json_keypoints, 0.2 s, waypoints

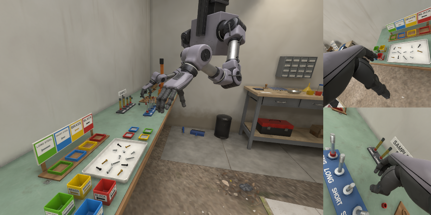R 346 -408 103, 1 1 -100, 99 -15 1, 36, tips 14 21 125, 23 73 125, 5 72 125, -11 40 66, -27 38 59. L 592 424 282, 0 0 -100, -100 0 0, 96, tips 15 12 123, 26 -105 124, 5 -106 125, -16 -106 122, -40 -102 103. Base. Camera 907 911 464, -46 -83 -31, -88 48 2
{"right": {"points": [344.9, -409.9, 223.2, 318.6, -404.1, 102.9, 374.2, -412.6, 103.5], "thumb": [14.5, 21.1, 124.5], "index": [22.8, 72.6, 125.4], "middle": [5.0, 72.2, 124.9], "ring": [-11.3, 40.2, 65.8], "little": [-27.1, 37.7, 59.4]}, "left": {"points": [592.5, 424.6, 402.5, 534.4, 424.4, 282.5, 650.4, 424.3, 282.4], "thumb": [15.0, 12.0, 123.1], "index": [25.9, -105.4, 124.4], "middle": [5.0, -106.2, 125.3], "ring": [-16.1, -106.3, 121.7], "little": [-39.7, -102.0, 103.2]}, "base": [0.0, 0.0, 0.000]}

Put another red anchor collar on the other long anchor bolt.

{"right": {"points": [323.0, -466.0, 202.2, 296.7, -456.7, 82.1, 350.3, -474.3, 82.3], "thumb": [14.6, 20.6, 124.6], "index": [22.9, 71.9, 125.4], "ring": [-11.5, 40.1, 65.4], "little": [-27.3, 37.7, 59.0]}, "left": {"points": [592.5, 424.6, 402.6, 534.5, 424.6, 282.6, 650.5, 424.6, 282.6]}, "base": [-0.2, -0.1, 0.000]}
